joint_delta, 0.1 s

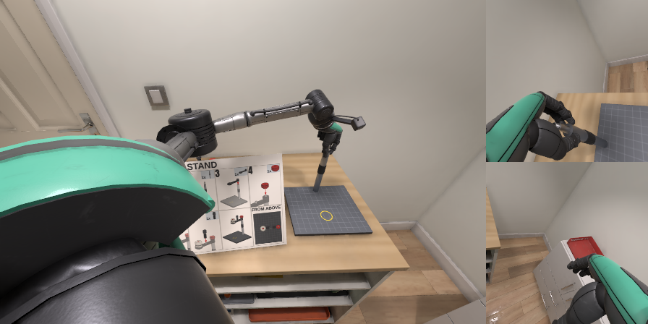R joints 31 94 -1 132 86 -80 43, 386 -299 388, 0 0 -100, 100 0 0, 96, tips 15 -12 123, 21 106 124, 4 106 125, -13 107 122, -28 104 102. L joints 74 53 -69 82 58 -62 33, 627 311 213, 0 1 -100, -100 -5 0, 14, tips 21 -32 125, 24 -62 126, 5 -60 125, -10 -43 56, -22 -42 51. Torso joints 322. Base. Head 52 36. Camera 77 69 592, 47 63 -61, 78 -62 -4

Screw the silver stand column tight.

R510502490501501502500500 L505501503500505494494502t499500500i499498500m500498500r500500500l501500500
